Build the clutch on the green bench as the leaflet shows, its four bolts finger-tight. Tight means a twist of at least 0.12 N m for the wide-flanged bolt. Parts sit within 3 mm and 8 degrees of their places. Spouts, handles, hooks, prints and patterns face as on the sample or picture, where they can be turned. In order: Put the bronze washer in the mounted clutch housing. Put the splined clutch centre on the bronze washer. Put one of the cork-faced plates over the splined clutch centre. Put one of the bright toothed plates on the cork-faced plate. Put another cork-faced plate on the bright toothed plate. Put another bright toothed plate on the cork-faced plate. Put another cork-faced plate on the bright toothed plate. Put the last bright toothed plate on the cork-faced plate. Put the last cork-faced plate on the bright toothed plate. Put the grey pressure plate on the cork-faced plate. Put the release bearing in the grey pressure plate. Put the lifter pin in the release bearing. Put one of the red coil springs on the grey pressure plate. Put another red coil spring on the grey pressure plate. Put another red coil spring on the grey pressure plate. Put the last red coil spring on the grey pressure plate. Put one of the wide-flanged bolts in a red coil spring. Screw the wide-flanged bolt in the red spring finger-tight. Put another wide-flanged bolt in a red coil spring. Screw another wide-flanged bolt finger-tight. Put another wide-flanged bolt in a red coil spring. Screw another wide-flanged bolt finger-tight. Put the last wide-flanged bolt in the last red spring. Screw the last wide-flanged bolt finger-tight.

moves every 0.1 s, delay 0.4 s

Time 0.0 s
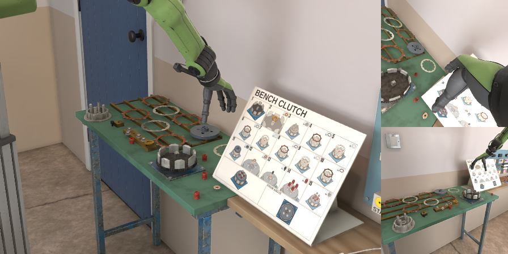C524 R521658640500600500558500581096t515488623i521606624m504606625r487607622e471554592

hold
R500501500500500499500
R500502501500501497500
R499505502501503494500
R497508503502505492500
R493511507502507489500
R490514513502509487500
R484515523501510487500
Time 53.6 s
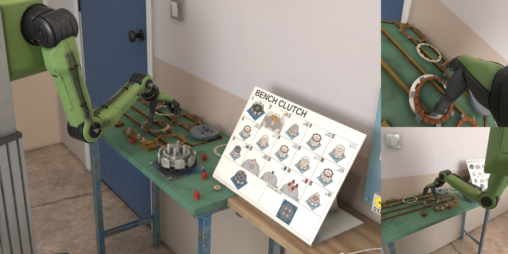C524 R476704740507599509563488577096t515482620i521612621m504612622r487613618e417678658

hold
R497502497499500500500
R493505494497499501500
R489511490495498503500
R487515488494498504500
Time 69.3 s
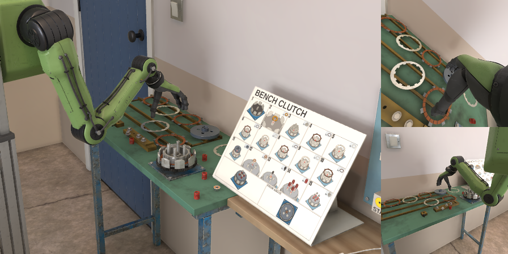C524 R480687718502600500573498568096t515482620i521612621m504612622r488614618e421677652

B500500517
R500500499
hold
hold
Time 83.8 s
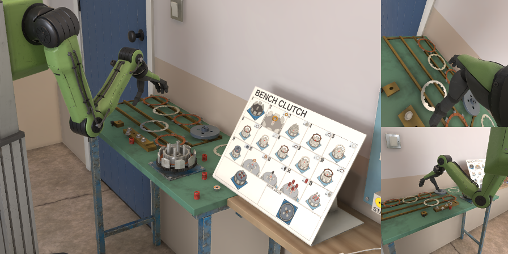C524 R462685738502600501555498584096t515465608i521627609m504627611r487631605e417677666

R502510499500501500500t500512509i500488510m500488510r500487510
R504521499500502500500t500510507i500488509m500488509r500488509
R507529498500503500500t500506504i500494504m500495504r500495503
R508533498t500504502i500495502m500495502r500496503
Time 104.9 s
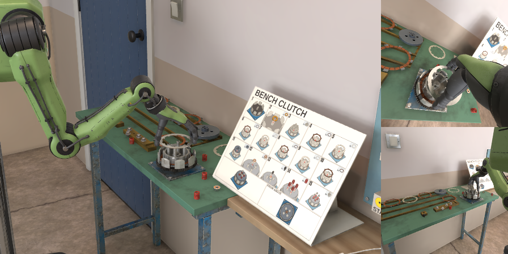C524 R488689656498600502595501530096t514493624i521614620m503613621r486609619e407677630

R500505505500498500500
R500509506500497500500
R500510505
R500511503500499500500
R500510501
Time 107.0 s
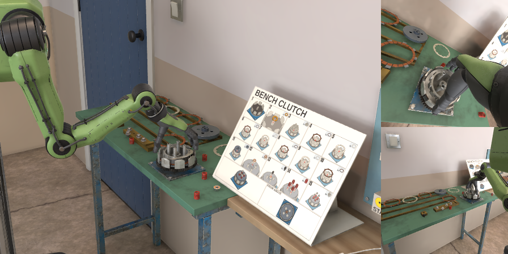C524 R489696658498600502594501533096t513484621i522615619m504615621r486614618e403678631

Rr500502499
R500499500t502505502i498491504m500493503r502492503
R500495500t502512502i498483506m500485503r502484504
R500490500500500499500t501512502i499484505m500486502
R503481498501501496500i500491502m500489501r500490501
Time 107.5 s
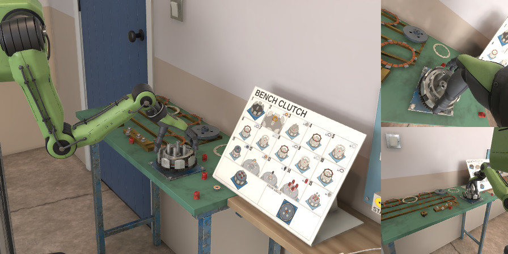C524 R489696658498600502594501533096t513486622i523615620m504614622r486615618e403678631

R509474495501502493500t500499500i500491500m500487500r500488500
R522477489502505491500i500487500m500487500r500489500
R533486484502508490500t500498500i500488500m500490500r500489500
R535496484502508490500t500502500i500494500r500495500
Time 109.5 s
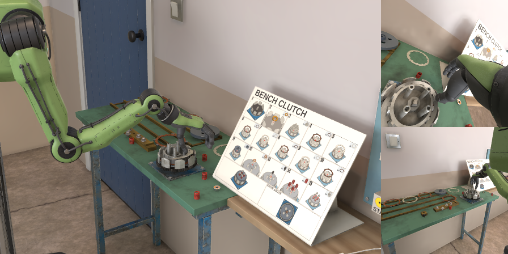C524 R507691650521598505596479521059t515510625i521584625m504585625r488585622e409677623

hold
R501502499t501499500
R502502498500501500500
R502502497
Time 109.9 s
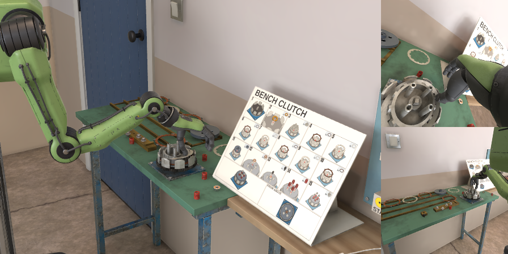C524 R507693650521598505595479521060t515510625i521584625m504585625r488585622e409677623

R502502497
R502502497500501500500
R502501498t499500500
R501501499
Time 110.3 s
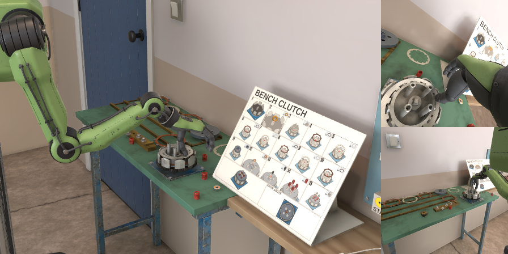C524 R507693650521598504596479520060t516509624i521584625m504585625r488585622e409677622

R500501500
R500500500
R500496500
R500491500
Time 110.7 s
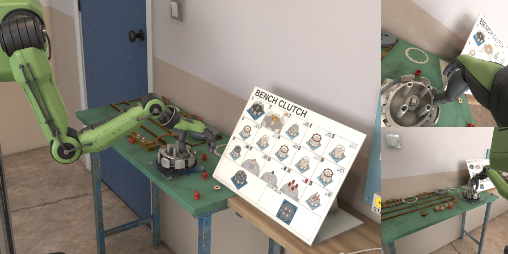C524 R508694649520598504596479519061t516509624i521584625m504585625r488585622e409677621

R500488500
R500488500
R500493500
hold
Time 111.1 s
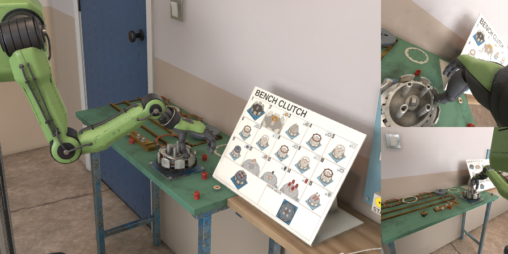C524 R508694649521598504596479519061t515509624i521584625m504585625r488585622e409677621

hold
R499495500t500496500i500505500m500504500r500504500
R497490501t500488500i500513500m500513500r500513500
R489486505500498500500t500481499i500519499m500519500r500516500
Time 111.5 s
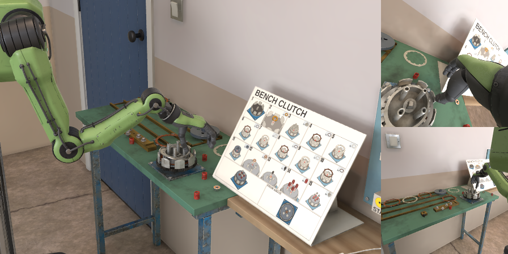C524 R508690649521598504596479519061t515509624i521584625m504585625r488585622e411677622

R479487510500496500500i500514499
R472494512500495500500r500508500
R471502512500494500500
R480508509
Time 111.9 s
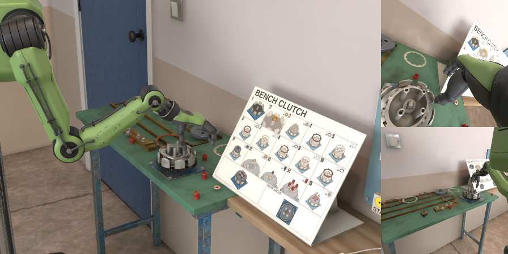C524 R507687649521598504596479519078t515501625i521594626m504594625r488594622e411677622

R491510505
R498507502
hold
hold
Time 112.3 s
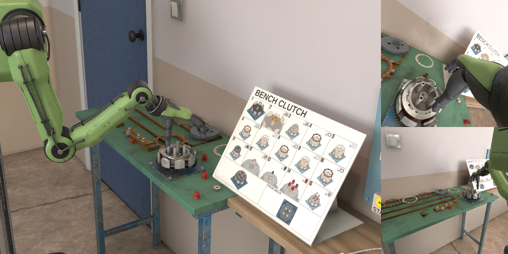C524 R496685653521598506594479526096t515489623i521604624m504604625r488605622e404678626

hold
R500504500
R501509500
R500511500
R500510500
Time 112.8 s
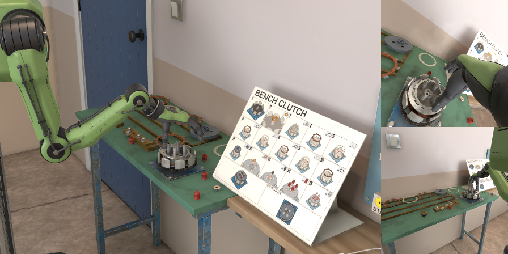C524 R495688654520598506594479527096t515489623i521604624m504604625r488605622e400679626

R500507500
R500504500
R500502501
R500502500
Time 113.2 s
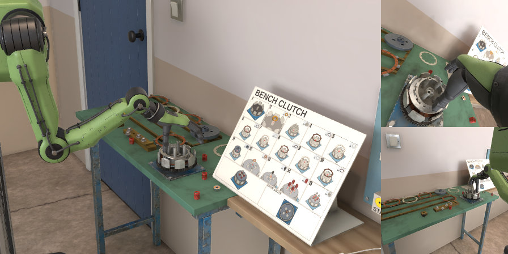C524 R495691654520598506594479527096t515489623i521604624m504604625r488605622e399679626

R499501500
R498501499t500501500
R498501499
R498501498
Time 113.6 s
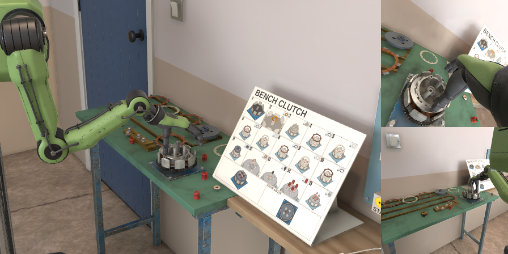C524 R495693654520598506594479527096t515489623i521604624m504604625r488605622e398679626

R498501498t500499500
R498501498
R499499499500500500500
R499499499
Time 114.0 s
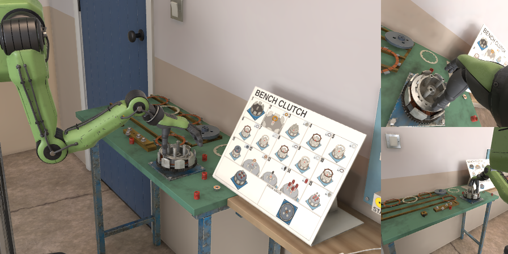C524 R495693654520598506594479527096t515491624i521604624m504604625r488605622e398679626

R499500499
R499501500
R499501500
R499502500
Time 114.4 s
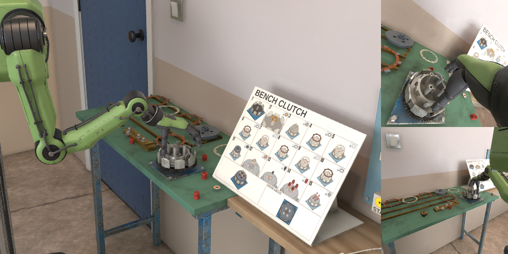C524 R494693653520598506594479526096t515489624i521604624m504604625r488605622e397679625

hold
R500500500
R500495500
R500490500
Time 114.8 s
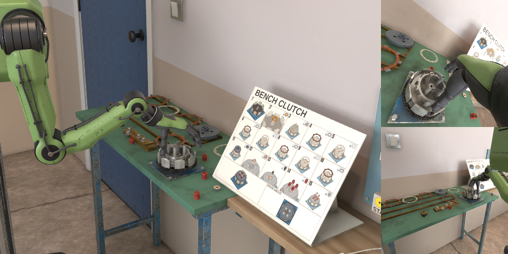C524 R493693653520598505594479526096t515489624i521604624m504604625r488605622e397679625

R500488500
R500489500
R500493500
hold
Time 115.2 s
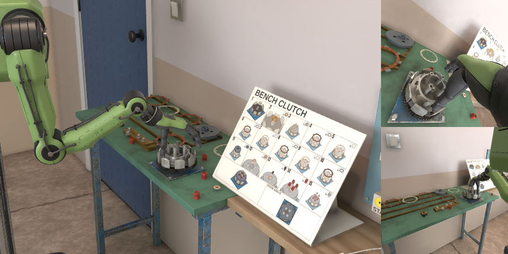C524 R493692653520598506594479526096t515489624i521604624m504604625r488605622e397679625

hold
R500495499500500501500t500497499i500503499m500503499r500503499
R500491496500501502500t500489494i500510494m500511495r500510495
R499491487499505506500r500510495
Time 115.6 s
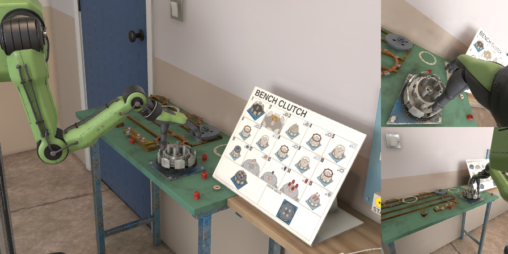C524 R493689653520598506594479526096t515489624i521604624m504604625r488605622e399679625

R499493477499509510500i500507496
R499496472499511511500
R499498473499512510500t498499500
R499499479499511508500t498500500
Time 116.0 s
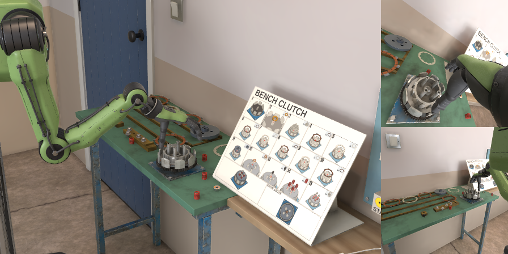C524 R493686652518598505595481525096t515483621i521610621m504611622r488612619e400679625

R499499485500508506500t502500500
R499500492500504503500t502500500
hold
hold
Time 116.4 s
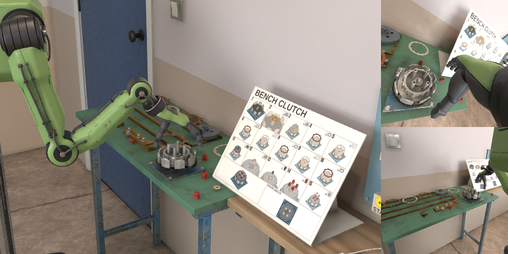C524 R492685641504600502599496509096t514479618i521615619m504615620r488616617e408678618

hold
R500500500500500500500 B500500502
B499500509
B499500521
R500500501 B498500534
B497500544
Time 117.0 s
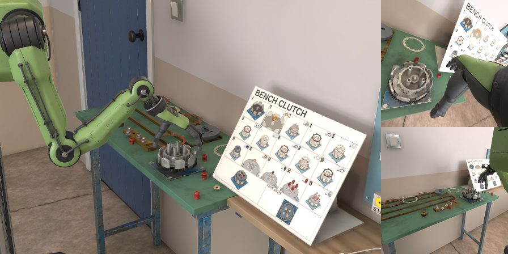C524 R492685638500600502600500504096t515479618i521615619m504615620r488616617e410677615

B497500553
R500499501 B496500561
B496500568
R500500501 B495500573
